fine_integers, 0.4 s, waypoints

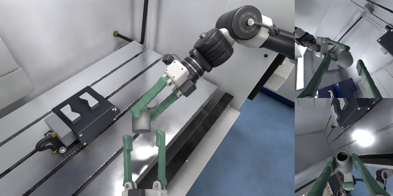R 491 -159 211, 23 79 -57, -22 -53 -82, 47. L 447 -114 194, 66 -71 25, 71 48 -51, 80. Camera 308 65 630, 39 -51 -77, -76 -65 5
49101,-15931,21098,-21444,3815,-1222,4687,44738,-11358,19399,1864,13959,-11554,8002

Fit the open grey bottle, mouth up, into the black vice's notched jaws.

54034,-15165,21053,-22855,2572,-3484,3785,42748,-9255,18561,1867,13948,-11563,8002
